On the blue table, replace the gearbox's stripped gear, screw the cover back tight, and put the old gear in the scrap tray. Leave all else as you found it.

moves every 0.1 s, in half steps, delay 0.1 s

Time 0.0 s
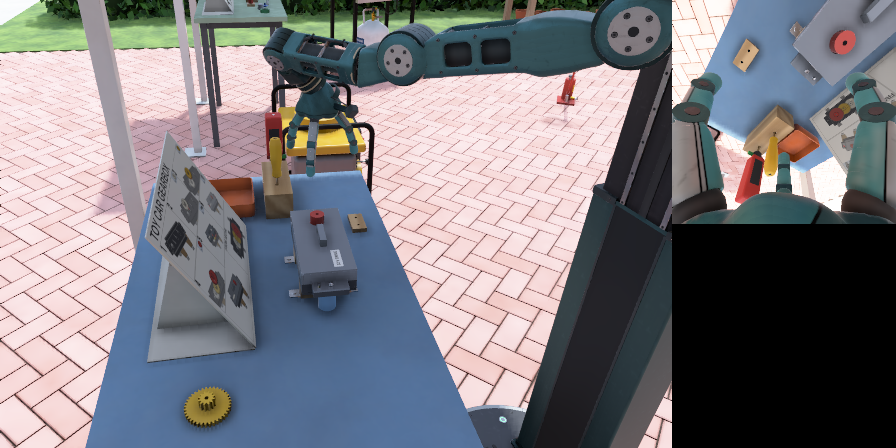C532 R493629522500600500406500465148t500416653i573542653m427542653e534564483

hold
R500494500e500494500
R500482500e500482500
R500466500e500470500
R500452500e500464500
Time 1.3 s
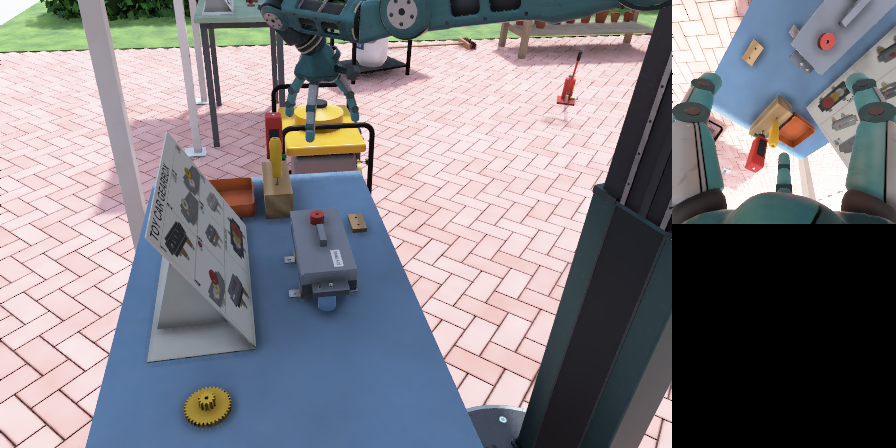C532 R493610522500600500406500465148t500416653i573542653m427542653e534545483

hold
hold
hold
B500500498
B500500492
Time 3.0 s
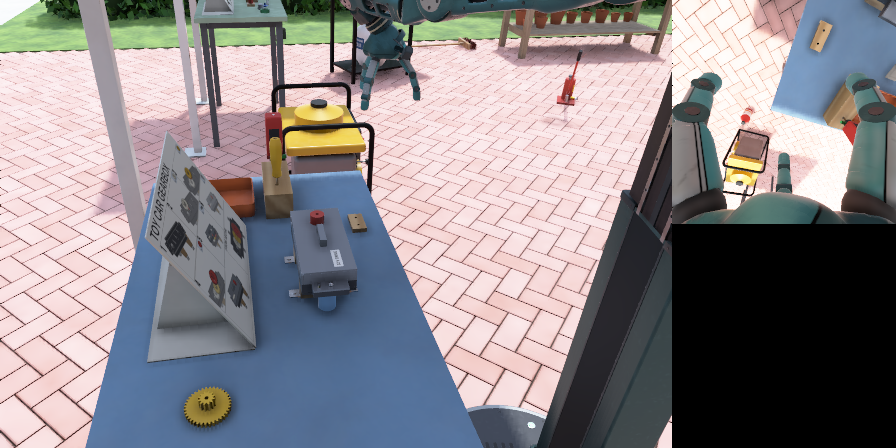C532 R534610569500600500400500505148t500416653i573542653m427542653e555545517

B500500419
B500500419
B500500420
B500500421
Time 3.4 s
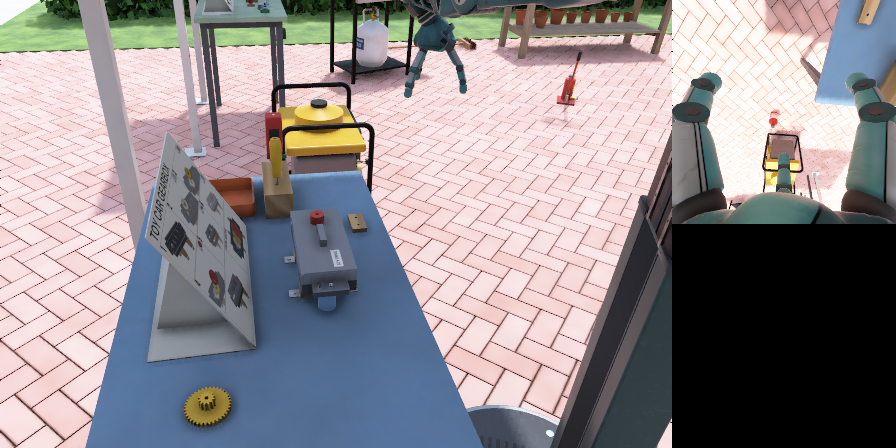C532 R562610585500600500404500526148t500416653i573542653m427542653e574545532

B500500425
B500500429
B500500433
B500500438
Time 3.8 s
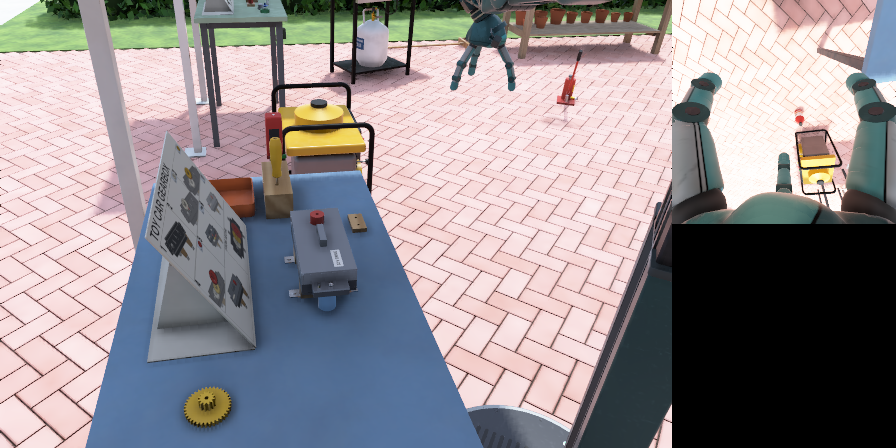C532 R600610597500600500414500551148t500416653i573542653m427542653e594545541

B500500445
B500500452
R498498499 B500500459
B500500467
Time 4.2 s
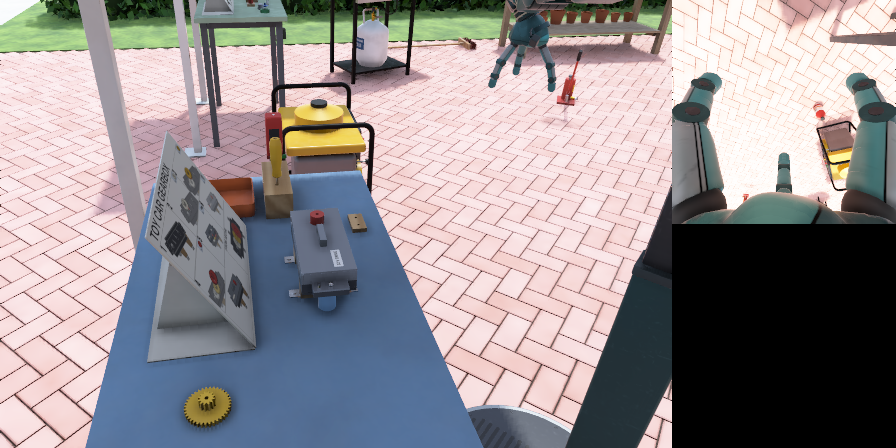C532 R626610599500600500424500565148t500416653i573542653m427542653e611545545

R496500499 B500500475
B500500484
R496500499 B500500492
B505500502
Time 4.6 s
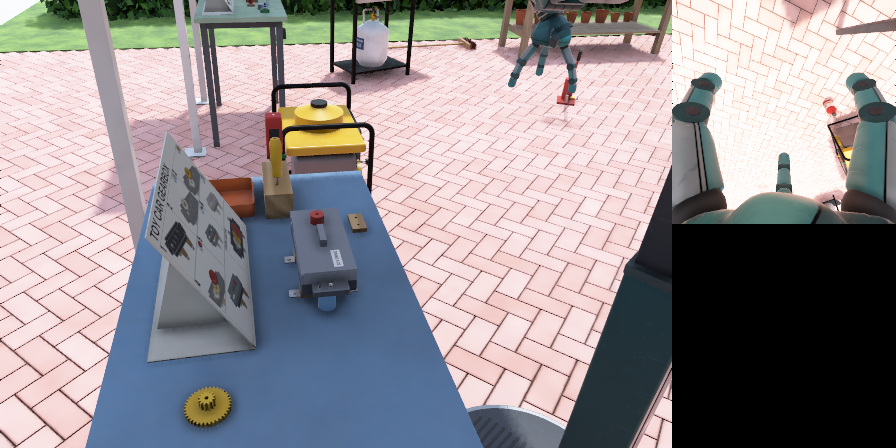C532 R637610598500600500429500571148t500416653i573542653m427542653e618545545

B516500514
B531501526
R488504508 B544501536
B553502542
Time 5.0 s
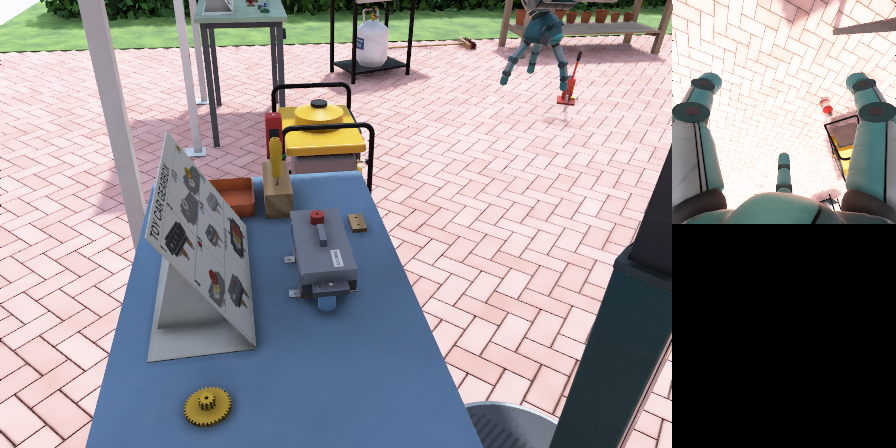C532 R629609602499600500427499568148t500416653i573542653m427542653e610545550

B557503547
B559503548
B556502543
B548502537
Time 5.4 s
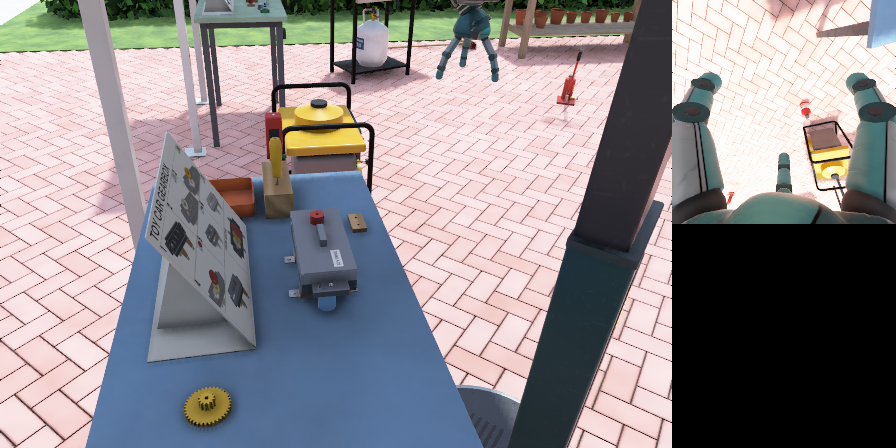C532 R586610619500600500418500557148t500416653i573542653m427542653e577544563

B537501531
B524501519
B510500508
R512496497
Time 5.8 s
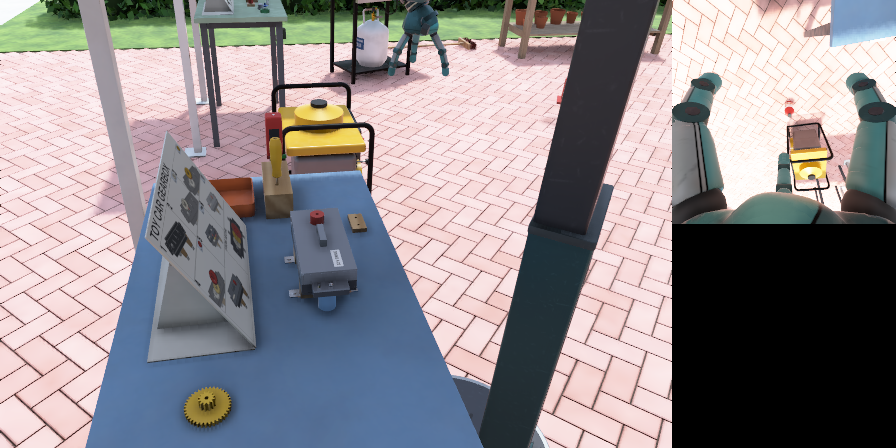C532 R557610626501600500413501550148t500416653i573542653m427542653e554544570

R513496495
hold
hold
hold
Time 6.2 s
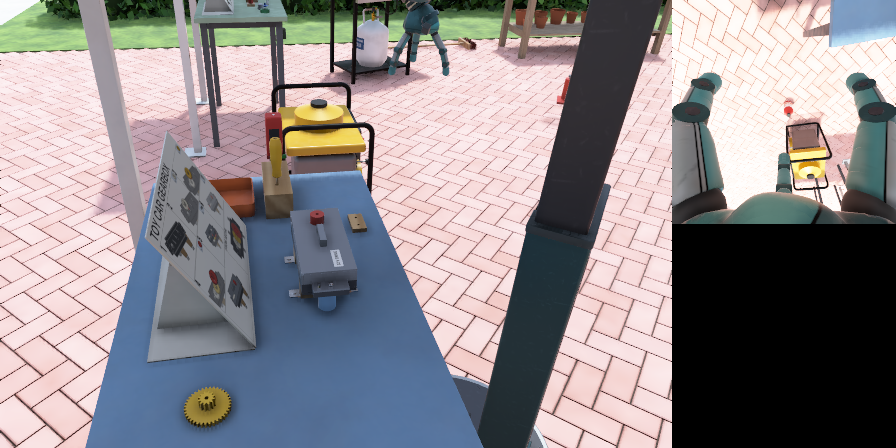C532 R559610626500600500413500550148t500416653i573542653m427542653e554545570

hold
hold
hold
hold
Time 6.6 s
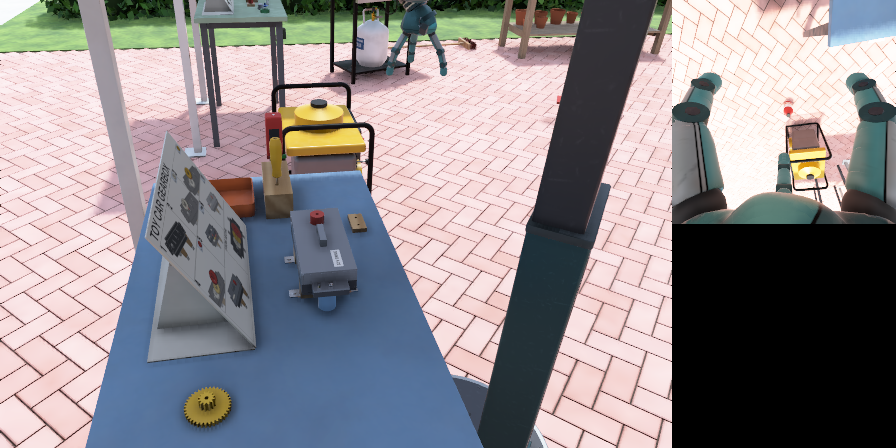C532 R558610626500600500413500549148t500416653i573542653m427542653e554545570

E502500
E516500
E542500
E574501
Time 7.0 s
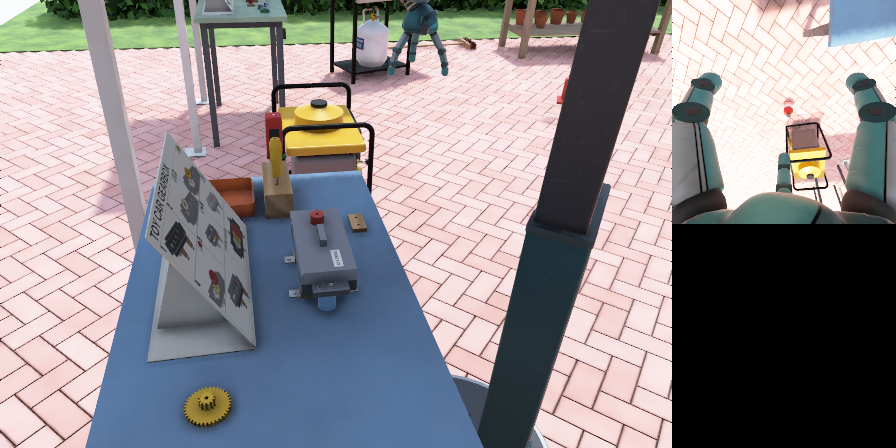C532 R558610626500600500413500549148t500416653i573542653m427542653e554545570

E605501
E630502
E644502
E647502
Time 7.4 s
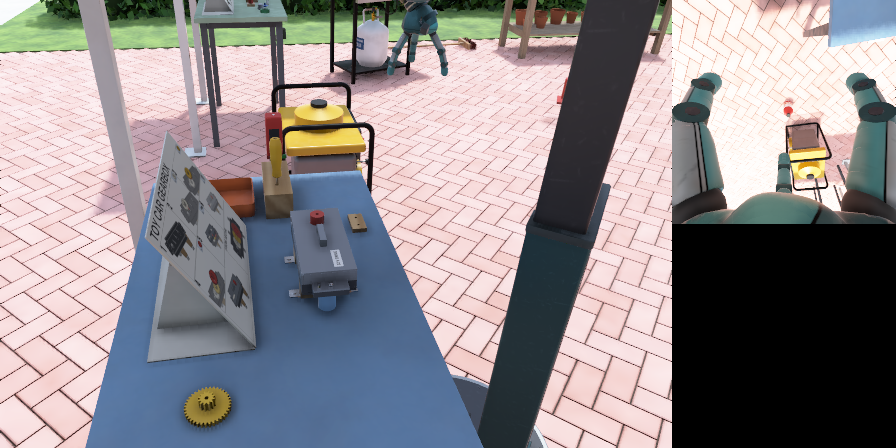C532 R558610626500600500413500549148t500416653i573542653m427542653e554545570

E637502
E616501
E586501
E551500
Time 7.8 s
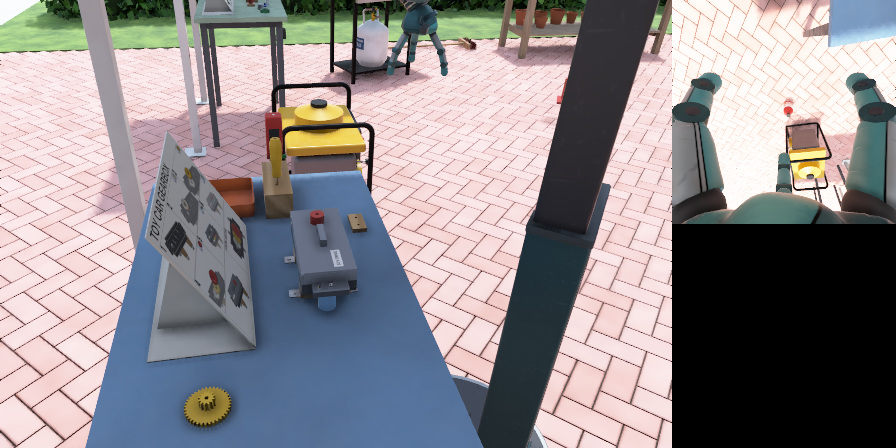C532 R558610626500600500413500549148t500416653i573542653m427542653e554545570

hold
hold
hold
hold
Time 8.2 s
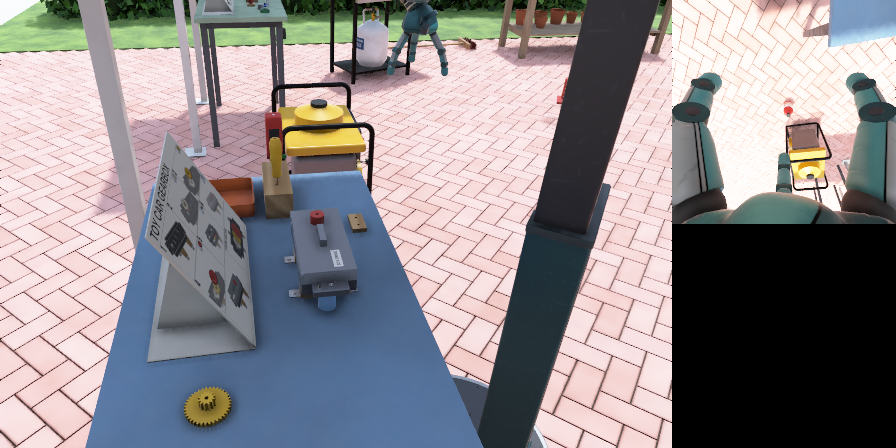C532 R558610626500600500413500549148t500416653i573542653m427542653e554545570

hold
hold
R479506511508492504500t500503500i498499500m502499500
R459512522518482509500t500508500i493496500m507496500
R443514517523474509500t500512500i490494500m510494500
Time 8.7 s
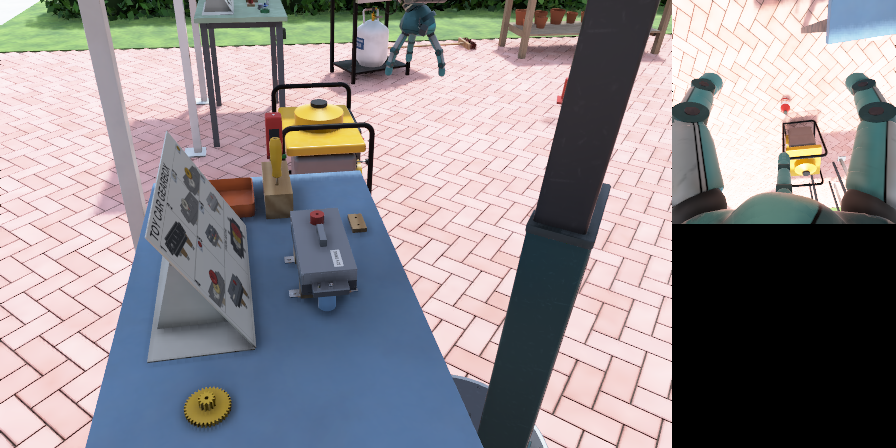C532 R557610627499600502412498547148t500416653i572542653m428542653e553547569

R437510510525470509500t500510500i490494500m510495500
R434506506527468512500t500508500i491495500m509495500
R430500496529462512500t500505500i491495500m509495500
R427492478529456510500t500505500i491495500m509495500
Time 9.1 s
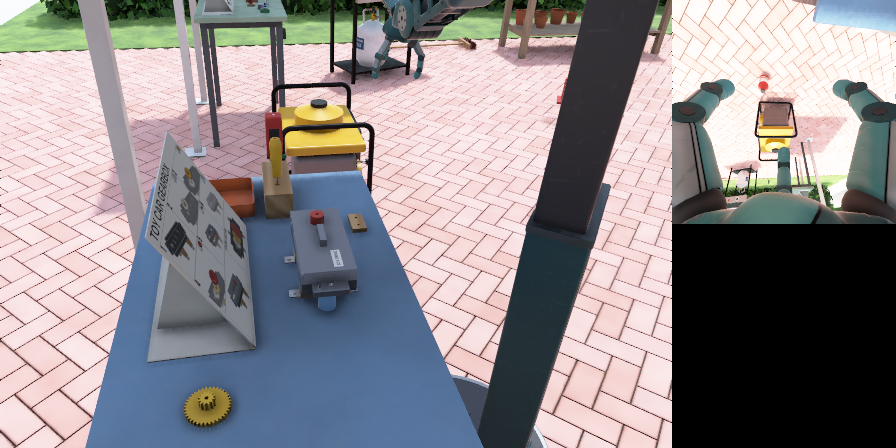C532 R541612631487597522404482521121t500431653i559534653m441534653e549564561

R424486466531454510500t500506500i491495500m509495500
R419480445532448508500t500507500i491495500m509495500
R414472421534440504500t500508500i490494500m510494500
R417466405534434498500t500508500i490494500m510494500
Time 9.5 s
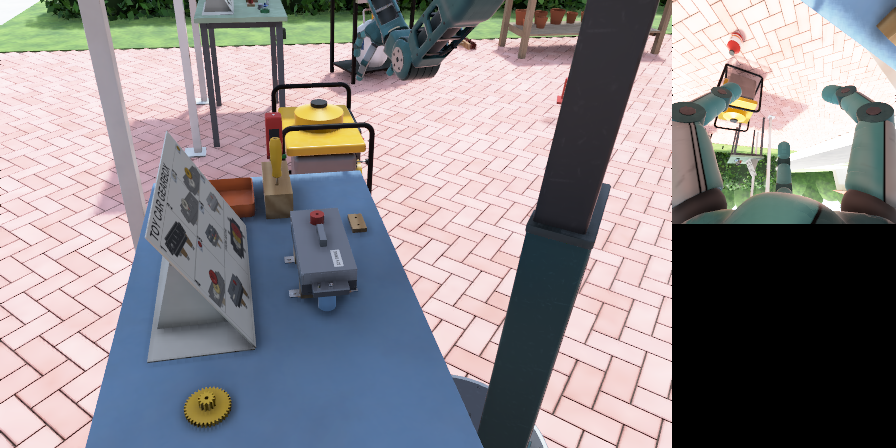C532 R523609621470589535405476479099t500438653i548528653m452528653e546582546

R420464395531428492500t500508500i491495500m509495500
R422472395527426486500t500508500i496497500m504498500
R422482401523424477500t500508500i497498500m503498500
R417498417516424469500t500505500i499499500m501499500
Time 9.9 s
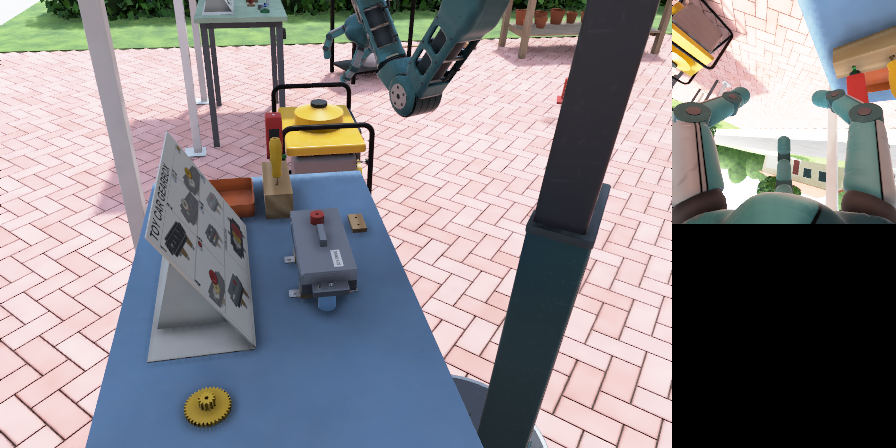C532 R505602598458584535430494429079t500448653i539523653m460523653e544596526

R410514435510426463500t500507499i488493498m512493498
R403528452505428456500t500502500i499500500m501500500
R396538464501430450500t500505499i496498499m504498499
R396544468493440454500t500501500i505503500m495503500
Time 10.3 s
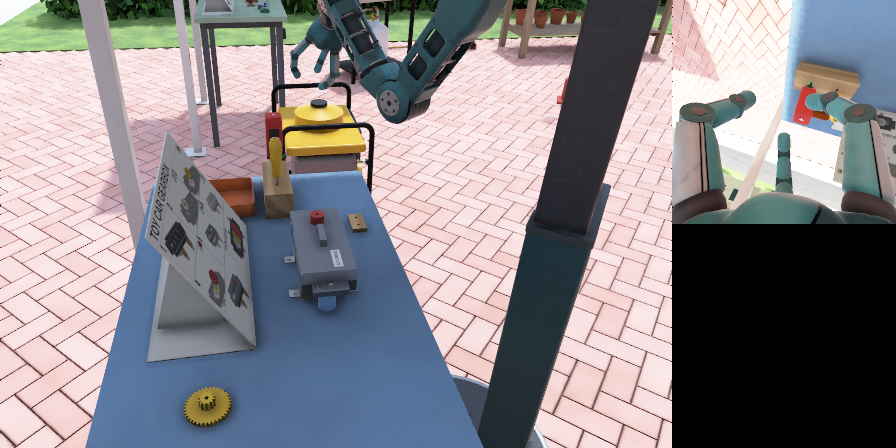C532 R485606584471594519481514403066t500454652i534520652m466520652e537596520

R400546466484456461500
R416540467484472469500
R440530470485484477500
R465518480489492485500
